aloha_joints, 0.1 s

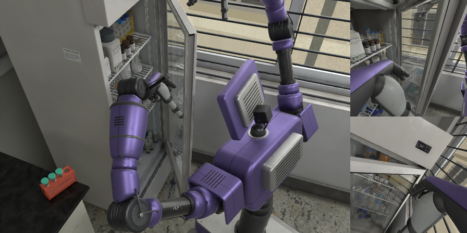R joints 162 18 -66 52 -84 112 -140, 613 -172 640, 8 20 -98, 98 16 11, 168, tips 26 -19 216, 37 182 218, 7 183 219, -22 184 213, -49 181 180. L joints 2 122 61 106 157 -70 29, 468 225 376, -35 -50 -80, -83 56 1, 168, tips 26 19 216, 42 -182 218, 11 -183 219, -17 -70 116, -38 -69 105. Torso joints 188. Camera -324 1060 1393, 49 -52 -70, -73 -68 0
[0.028, 2.125, 1.068, 1.848, 2.744, -1.228, 0.514, 1.00, 0.026, 0.019, 0.216, 0.042, -0.182, 0.218, 0.011, -0.183, 0.219, -0.017, -0.070, 0.116, -0.038, -0.069, 0.105, 2.825, 0.320, -1.154, 0.910, -1.458, 1.946, -2.437, 1.00, 0.026, -0.019, 0.216, 0.037, 0.182, 0.218, 0.007, 0.183, 0.219, -0.022, 0.184, 0.213, -0.049, 0.181, 0.180, 0.188]

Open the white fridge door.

[-0.017, 2.129, 1.136, 1.912, 2.726, -1.149, 0.589, 1.00, 0.026, 0.019, 0.216, 0.042, -0.182, 0.219, 0.011, -0.183, 0.219, -0.018, -0.070, 0.116, -0.037, -0.069, 0.104, 2.827, 0.320, -1.154, 0.909, -1.458, 1.946, -2.437, 1.00, 0.026, -0.018, 0.216, 0.037, 0.182, 0.218, 0.007, 0.183, 0.219, -0.022, 0.184, 0.213, -0.049, 0.181, 0.180, 0.187]
